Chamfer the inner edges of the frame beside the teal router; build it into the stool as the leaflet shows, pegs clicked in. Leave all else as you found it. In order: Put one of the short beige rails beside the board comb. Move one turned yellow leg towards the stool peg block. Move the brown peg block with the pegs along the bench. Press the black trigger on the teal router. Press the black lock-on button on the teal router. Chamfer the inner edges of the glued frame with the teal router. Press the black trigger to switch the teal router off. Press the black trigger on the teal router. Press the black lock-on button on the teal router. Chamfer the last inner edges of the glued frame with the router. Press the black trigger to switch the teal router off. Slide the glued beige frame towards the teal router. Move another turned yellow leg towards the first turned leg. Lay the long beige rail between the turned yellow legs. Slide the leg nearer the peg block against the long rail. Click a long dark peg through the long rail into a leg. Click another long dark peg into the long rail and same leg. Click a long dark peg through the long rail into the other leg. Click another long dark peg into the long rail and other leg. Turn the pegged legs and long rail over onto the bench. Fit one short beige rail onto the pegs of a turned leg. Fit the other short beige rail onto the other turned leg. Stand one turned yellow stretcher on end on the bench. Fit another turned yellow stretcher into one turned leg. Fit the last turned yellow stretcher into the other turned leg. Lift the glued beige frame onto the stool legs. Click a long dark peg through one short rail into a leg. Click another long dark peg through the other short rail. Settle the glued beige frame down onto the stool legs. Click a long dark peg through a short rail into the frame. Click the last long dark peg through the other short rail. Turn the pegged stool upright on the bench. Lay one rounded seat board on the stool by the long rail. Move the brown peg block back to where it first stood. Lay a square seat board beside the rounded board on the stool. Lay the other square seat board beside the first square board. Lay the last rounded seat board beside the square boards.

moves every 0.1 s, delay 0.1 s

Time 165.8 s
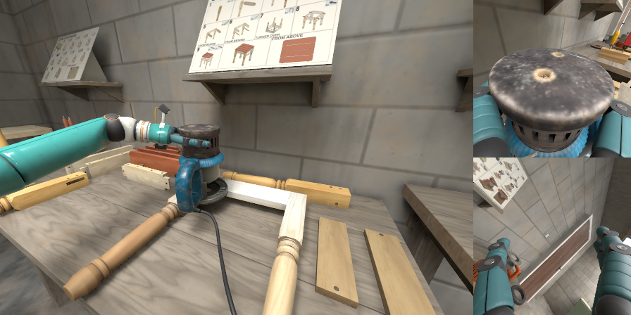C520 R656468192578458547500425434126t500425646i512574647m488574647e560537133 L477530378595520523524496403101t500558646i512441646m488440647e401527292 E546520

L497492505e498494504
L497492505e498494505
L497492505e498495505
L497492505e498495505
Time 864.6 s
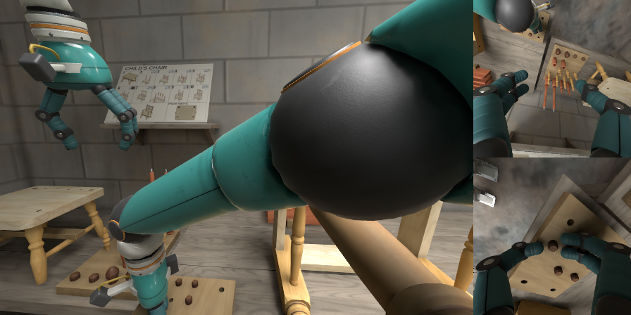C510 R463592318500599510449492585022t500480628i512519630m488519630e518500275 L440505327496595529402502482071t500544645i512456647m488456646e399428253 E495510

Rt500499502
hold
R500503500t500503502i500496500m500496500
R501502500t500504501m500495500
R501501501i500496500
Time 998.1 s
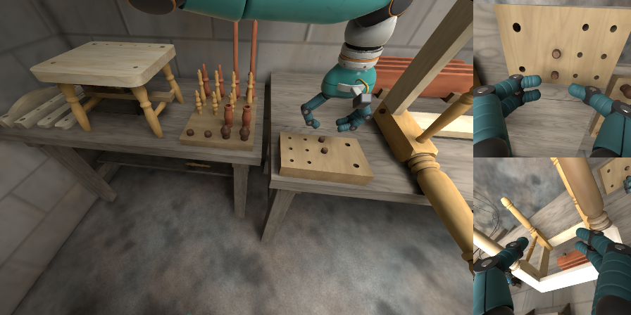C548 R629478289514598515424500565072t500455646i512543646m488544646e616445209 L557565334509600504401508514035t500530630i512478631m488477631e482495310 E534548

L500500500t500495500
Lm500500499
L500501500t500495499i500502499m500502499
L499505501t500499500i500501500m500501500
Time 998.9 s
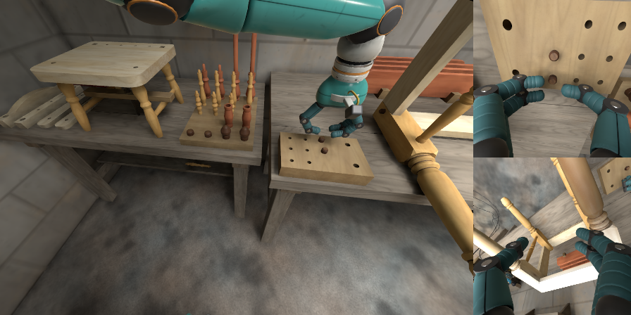C548 R629478289514598515424500565072t500455646i512543646m488544646e616445209 L556570334509600504401508514022t500521629i512482630m488482630e482497308 E534548

L499510500
L500508501
L500508501
L500507500
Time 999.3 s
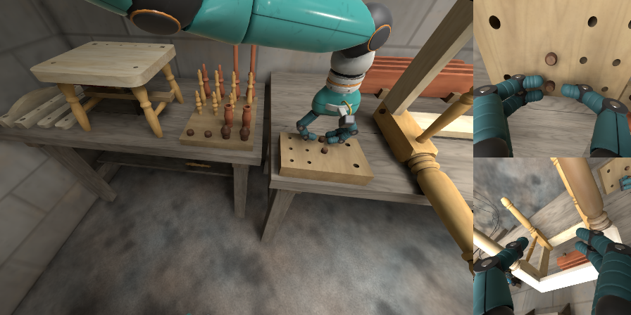C548 R629478289514598515424500565072t500455646i512543646m488544646e616445209 L556575335509600504401508514023t500521629i512480630m488480631e483499306 E534548

L500505499
Lt500500501
hold
Lt500501503
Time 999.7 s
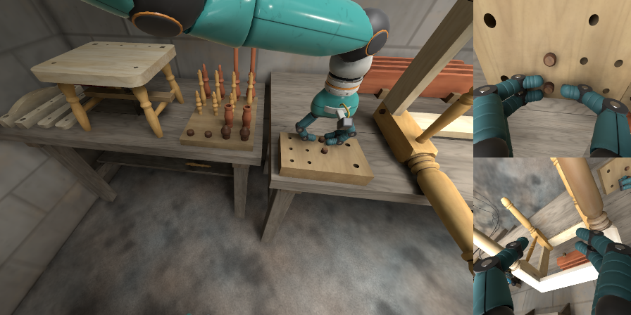C548 R629478289514598515424500565072t500455646i512543646m488544646e616445210 L556576335509600504401508514022t500520628i512480630m488480631e484499306 E534548

hold
Lt500498503i500504501m500504500
L501503499t500497502m500505500
L502502499i500505500m500505500
L502502499t500497501i500505500m500505500
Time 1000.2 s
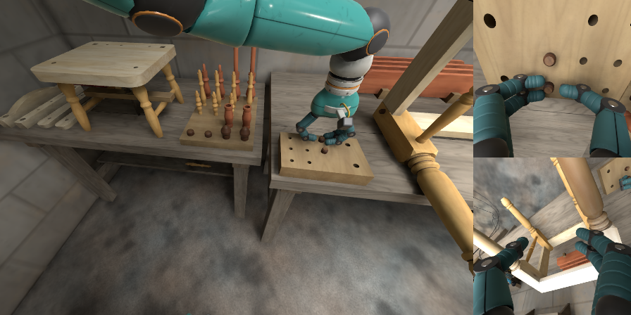C548 R629478289514598515424500565072t500455646i512543646m488544646e616445210 L556576335508600504401508514017t500518628i512483631m488484631e484499306 E534548

Li500505500m500505500
Lt500498501i500505500m500505500
Lt500497501i500505500m500505500
Lt500497501i500500499m500505500
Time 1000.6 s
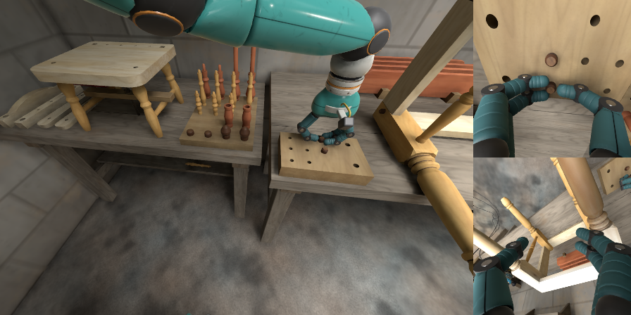C548 R629478289514598515424500565072t500455646i512543646m488544646e616445210 L556575335509600504401508514009t500515629i512488631m488489631e484499306 E534548

Lt500499501i500499500m500501500
L500502499t500501500i500501499m500501499
Lt500500499i500503499m500502498
Lt500499500i500504499m500503498
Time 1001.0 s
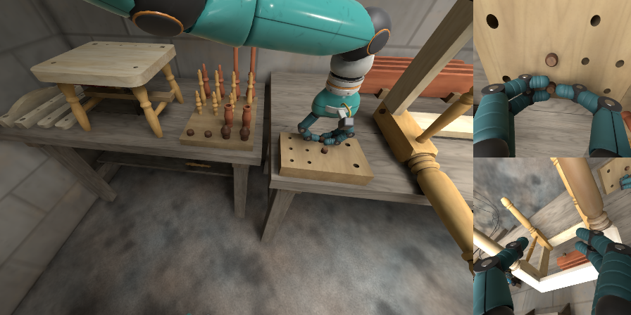C548 R629478289514598515424500565072t500455646i512543646m488544646e616445209 L556576334509600504401508514007t500514628i512489630m488490631e484499306 E534548

hold
Li500502500
hold
hold
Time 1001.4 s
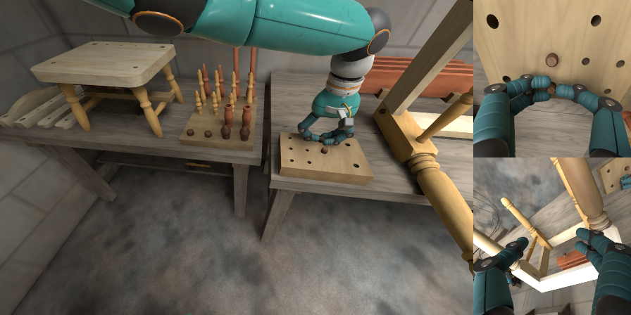C548 R629478289514598515424500565072t500455646i512543646m488544646e616445209 L556576334509600504401508514006t500514628i512490630m488491630e484499305 E534548

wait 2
Rt500499500i500502500m500502500
Rt500491502i500509502m500509502
Rt500482502i500520502m500519502
Rt500475500i500522501m500521501
Ri500521499m500521499
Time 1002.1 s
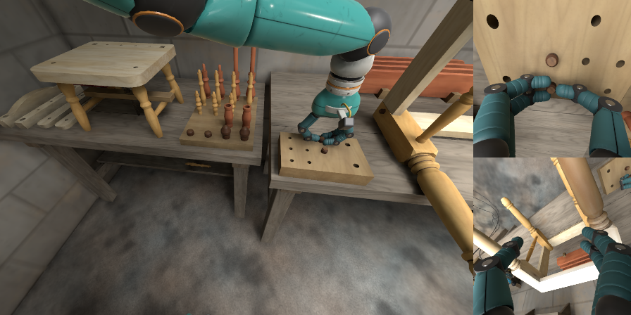C548 R629478289514598515424500565098t500442648i512557649m488557649e616445209 L556576334509600504401508514006t500514628i512491630m488491630e484499305 E534548

Ri500513498m500514498
Rt500493498m500507498
Rt500496499
Rt500498499
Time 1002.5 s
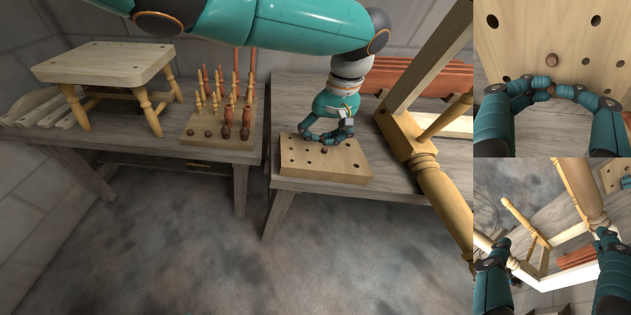C548 R629478289514598515424500565126t500426646i512573647m488573647e616445209 L556576334509600504401508514006t500514628i512491630m488491630e484499305 E534548

Rt500509500i500492500m500492500 L500499499
Rt500512500i500488500m500488500 L499494499
Rt500511500m500488500 L499488500
Rt500509499i500490499m500489499 L500482500t500498499i500502499m500503499
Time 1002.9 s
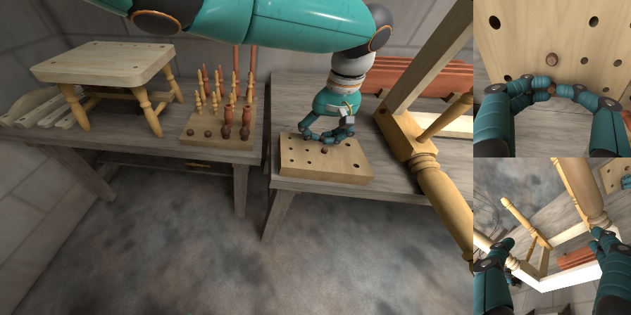C548 R629478289514598515424500565113t500434646i512564647m488564647e616445209 L556574334509600504401508514006t500514629i512491631m488491631e483499306 E534548

Rt500507500i500490500m500489500 L500480500
Rt500506500i500489500m500488500 L500481500m500502500
R494501503500502500500t500506500i500489500m500488500 L498474501497495499500
R484500508500506501500t500507499i500489498m500488495 L495461502493487497500
